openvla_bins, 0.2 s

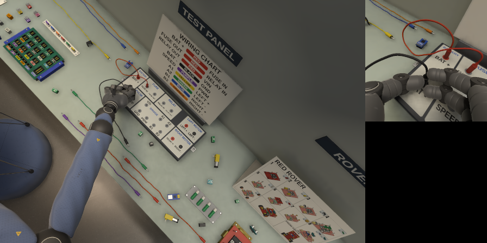R -287 -163 1295, 10 -54 84, 99 17 0, 0, tips 0 -14 159, 15 10 160, -15 6 158. Base. Camera 1277, 15 -29 -94

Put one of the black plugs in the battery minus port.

128 128 128 128 128 128 28 128 119 130 128 138 129 128 138 129 128 128 128
